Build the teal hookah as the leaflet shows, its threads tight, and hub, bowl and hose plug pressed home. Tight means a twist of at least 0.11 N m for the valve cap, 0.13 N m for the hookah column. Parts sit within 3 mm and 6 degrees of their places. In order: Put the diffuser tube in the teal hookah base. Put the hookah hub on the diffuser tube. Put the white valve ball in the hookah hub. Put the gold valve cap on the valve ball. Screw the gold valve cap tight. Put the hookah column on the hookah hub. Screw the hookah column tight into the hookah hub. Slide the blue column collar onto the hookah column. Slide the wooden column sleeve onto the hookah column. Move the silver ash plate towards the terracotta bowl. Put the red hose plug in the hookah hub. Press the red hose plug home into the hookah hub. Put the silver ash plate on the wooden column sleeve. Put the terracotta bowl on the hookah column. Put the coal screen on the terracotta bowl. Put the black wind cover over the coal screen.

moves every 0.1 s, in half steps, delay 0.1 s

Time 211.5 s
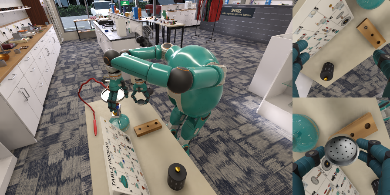C536 R483644445500600500600500492050t500466645i512532646m488533646e453589513 L460613397500600500541500591110t500564645i512437647m488437647e525564362

R483396472500494500500e504434476
R472398477500494500500
R459400486500494500500
R449404491500494500500
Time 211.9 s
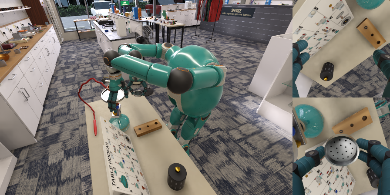C536 R477622439500600500600500497050t500466645i512532646m488533646e454576510 L460613397500600500541500591110t500564645i512437647m488437647e525564361

R434414499500496500500e511438509
R423426504500496500500e513440515
R414446511500496502500e510452519
R414468515502496502500e508468517
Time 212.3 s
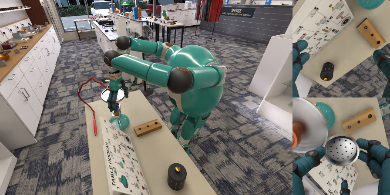C536 R462606440500600500600500500050t500466645i512532646m488533646e457565513 L460613397500600500541500591110t500564645i512437647m488437647e525564362

R428488515e503488512
R453498509500498502500e499498508
R475510506500498500500e497506506
hold
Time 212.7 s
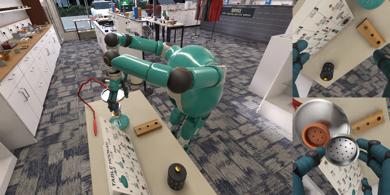C536 R450605442501600500600499502050t500466645i512532646m488533646e457564514 L460614397501600500541500591110t500564645i512437647m488437647e525564362

R500496500
hold
hold
hold
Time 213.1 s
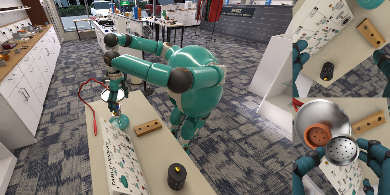C536 R450605442500600500600500502050t500466645i512532646m488533646e457564514 L460613397500600500541500591110t500564645i512437647m488437647e525564362

R479500504
R459502510
R448508513
R451514511
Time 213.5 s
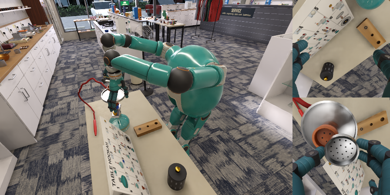C536 R443606444500600500600500502050t500466645i512532646m488533646e457565515 L460613397500600500541500591110t500564645i512437647m488437647e525564362

R463518506
R478522504
R490522501
R496522502500500502500
